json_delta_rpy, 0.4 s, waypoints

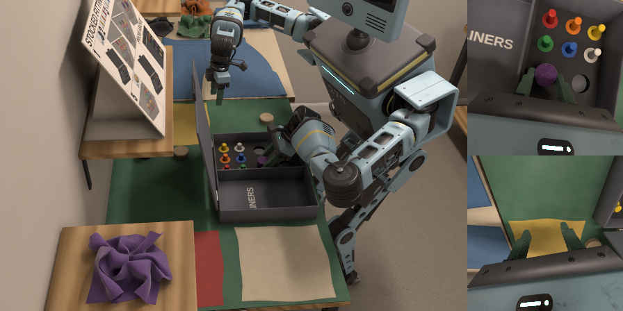R 448 -310 111, 9 -1 -100, 14 99 0, 60. L 411 5 43, 52 -19 -83, -35 -94 0, 41. Base. Camera 1052 994 1126, -35 -66 -67, -90 44 3

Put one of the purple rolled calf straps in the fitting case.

{"right": {"position": {"x": 0.0, "y": 0.0, "z": 0.1}}, "left": {"position": {"x": 0.0, "y": 0.0, "z": -2.7}, "grip": 0.33}}
